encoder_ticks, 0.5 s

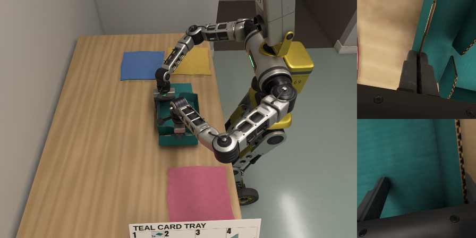R joints 71 26 -94 76 88 -63 -40, 489 -71 15, -2 26 -97, 100 -2 -3, 81. L joints 80 39 -94 102 79 -84 62, 431 158 88, 0 5 -100, -3 -100 -5, 3. Torso joints 435. Base. Camera 484 865 1128, -4 -61 -79, -100 7 0
2861,2339,975,2909,3047,1326,1590,81,2956,2490,974,3205,2943,1094,2758,3,435,0,0,2048

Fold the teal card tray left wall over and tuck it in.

2850,2338,967,2910,3024,1352,1598,80,2989,2422,993,3190,2971,1034,2805,0,434,0,0,2048
